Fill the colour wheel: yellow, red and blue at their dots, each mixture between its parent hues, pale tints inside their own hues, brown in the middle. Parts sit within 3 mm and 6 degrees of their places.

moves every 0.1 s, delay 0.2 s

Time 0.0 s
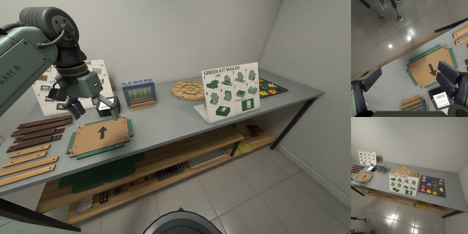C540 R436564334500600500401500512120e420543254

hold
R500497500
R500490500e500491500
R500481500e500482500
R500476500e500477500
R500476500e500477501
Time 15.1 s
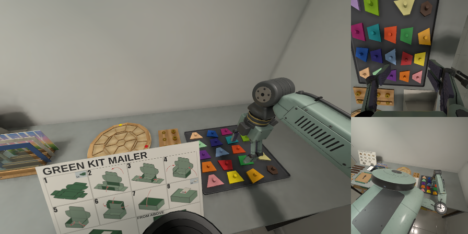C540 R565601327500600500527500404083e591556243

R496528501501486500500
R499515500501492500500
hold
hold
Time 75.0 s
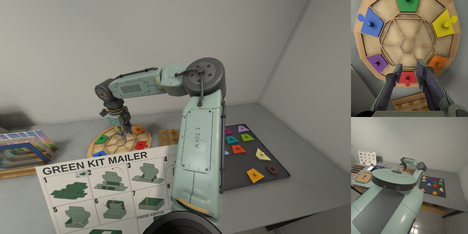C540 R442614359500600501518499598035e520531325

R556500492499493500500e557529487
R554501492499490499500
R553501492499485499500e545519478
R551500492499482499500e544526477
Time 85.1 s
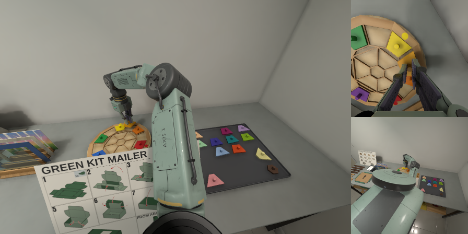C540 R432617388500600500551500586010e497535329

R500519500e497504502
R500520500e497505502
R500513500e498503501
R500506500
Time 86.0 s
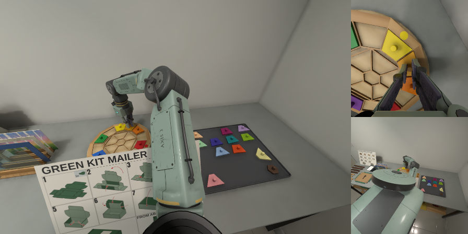C540 R432624388500600500551500586010e496537330

hold
R501493500500500500514
R503479499
R515472496500499500500e521490496
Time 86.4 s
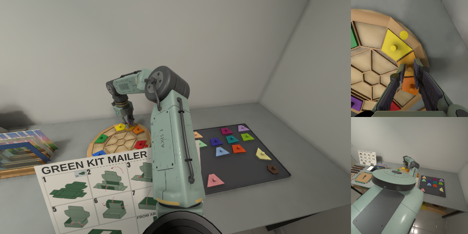C540 R433625388500600500551500586021e496537330

R532476491500497500500e541491496
R547486489500496500500e555495495
R553492487e558497492
R555496486499497500500e559503490
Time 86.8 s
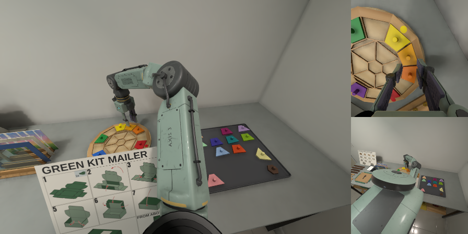C540 R439616386500600500550500587035e505533328

R554498486499495500500e558510490
R554500487499495500500e559518489
R554499486499495500500e558524487
R554499486499492499500e556530485
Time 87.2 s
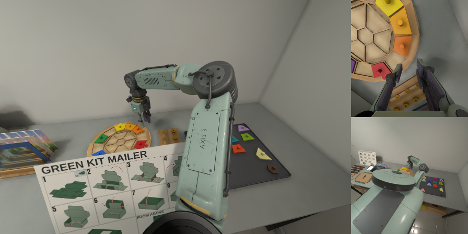C540 R459613382500600501546499589035e530534324

R555499487499487499500e552529481
R555500487499482500500e545519476
R555501486499480500500e540509470
R555501485500480499500
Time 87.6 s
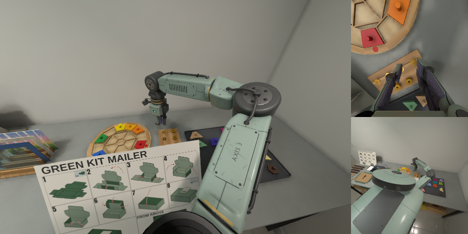C540 R484612375500600500533500594035e553544317

R555501486500481499500
R553501487499482500500
R554501486499481499500e527507466
R554501486499480499500e525505464
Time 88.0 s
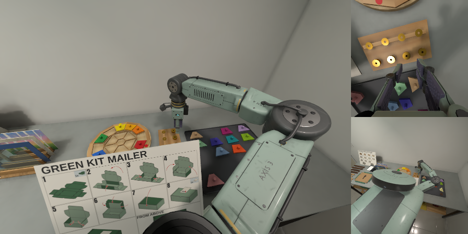C540 R507612369500600501505499600035e570548303

R555501486500481499500e523507464
R553502486500481500500e520510466
R554502486499481500500e518510466
R554502486499481500500e515510468
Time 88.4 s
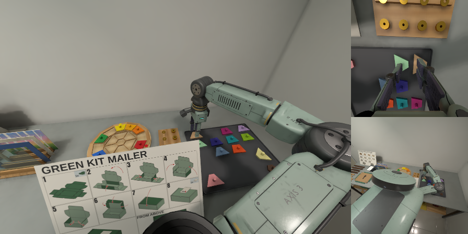C540 R530613363500600500478500598035e581552288

R554503487500481499500e513510469
R554503487500481499500e511510470
R553503486500481499500e507502473
R550504487500482499500e505500475
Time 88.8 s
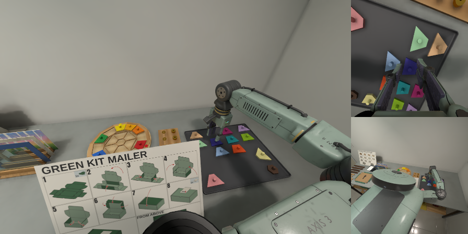C540 R553614357499600500452500588035e588557274

R547505488500483499500e505505478
R536505491500475500500e504508486
R517502496499460500500e503510494
R503500499500448499500e502509500
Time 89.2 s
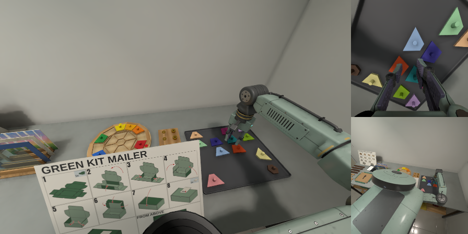C540 R575616352500600500431500572035e591558263

R498500501500444499500
R499500500500444499500e501508502
R500500501500443500500e501507501
R500500500500444500500
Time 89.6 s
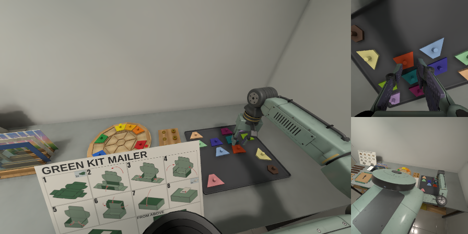C540 R579617351500600500401500513035e592563261

R500500500500443500500e501507501
R499501500500443500500
R500500500500443499500e500504502
R500500500500443499500
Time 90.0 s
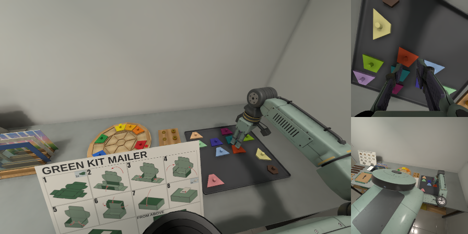C540 R579617351500600500423500437035e592567262

R500500500500442500500e500504502
R500500500500443500500
R500500500500444500500e500503502
R500500500500444500500
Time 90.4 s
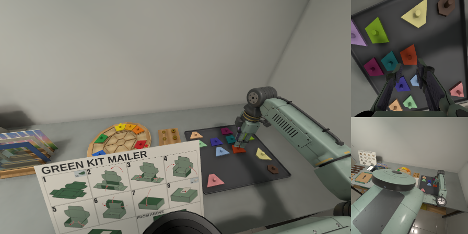C540 R579616351500600500494500400035e593568262

R500500500500443500500
R504504499500453500500e501506498
R511510497500473500500
R513510497500489499500
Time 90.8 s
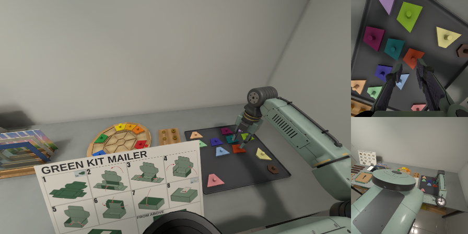C540 R579616351500600500569500428035e593571263

R508507498500497500500
R501501500500499500500
hold
hold
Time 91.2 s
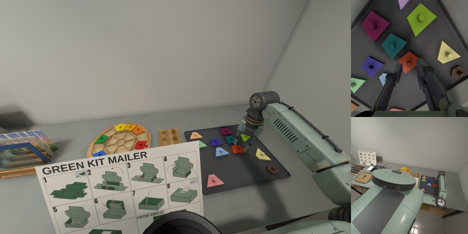C540 R583620350500600500585500447035e593574261

hold
R500508501
R500514501
R500515501
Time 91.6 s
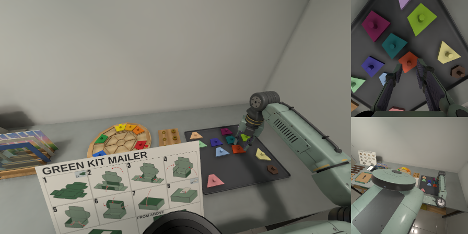C540 R583620350500600500585500448035e593574261

R500511500500500500466
R500508499
R500505500
R500502500
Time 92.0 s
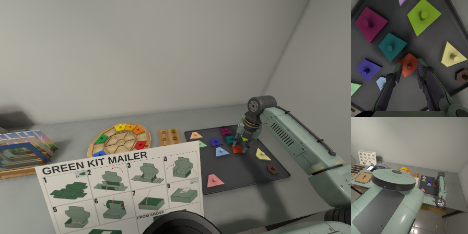C540 R582626350500600500585500448034e593577261

R500501500
hold
hold
R500490500
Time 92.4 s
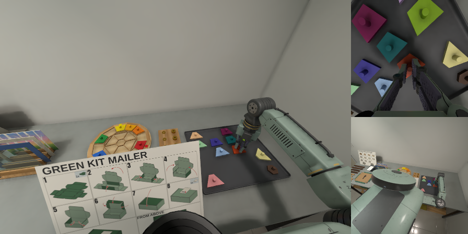C540 R583627350500600500585500448011e593578261

R499479501500501500500e499485503
R496472501500505500500
R494472501500512500500
R496481501500529500500
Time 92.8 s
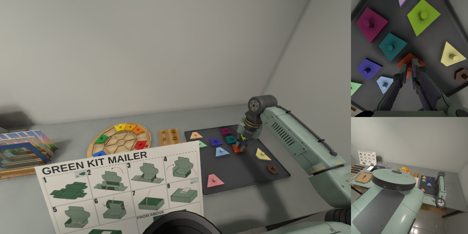C540 R582622350500600500585500447010e593575261

R498493500500546500500e499491502
R500500500500554500500e500494498
R500500500500556500500e500494498
R500501500500557500500
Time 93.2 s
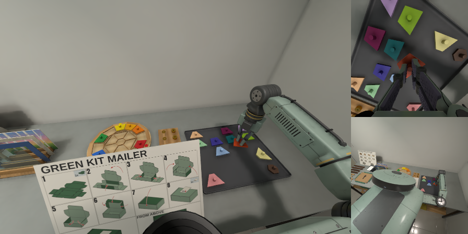C540 R581614350500600500566500425010e593569262

R500501500500556500500e499493500
R500500500500556500500
R500499499500557500500e499491498
R500499500501557500500
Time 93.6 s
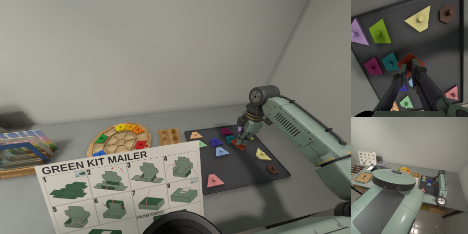C540 R581615350500600500482500402010e592567262

R500500500501557500500e499492498
R500500500500557501500
R500500500500557501500e499492498
R500500500500556500500
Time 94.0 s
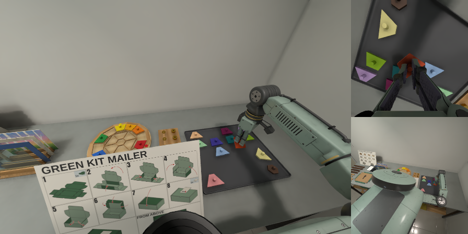C540 R581614350500600500416501446010e592564261

R500500500500557500500e498489499
R500500500500556500500
R498499501500554500500e498490500
R483495502500540500500
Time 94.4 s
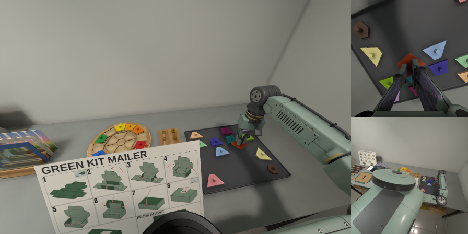C540 R581615350500600500403500526010e592561261

R466491505500524500500
R454491507500517500500e494487515
R450495508500517500500e493486518
R446498508500517500500e492488522
